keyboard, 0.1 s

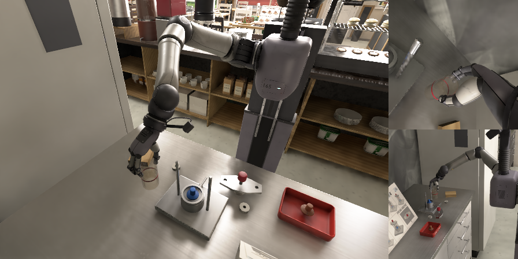R -126 412 378, 0 100 0, -66 0 -75, 43, tips 13 10 104, 20 66 105, 5 66 105, -8 34 49. Base. Camera 510, 1 59 80, 100 -2 0

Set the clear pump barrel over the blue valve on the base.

> d6 r6 w5 x15
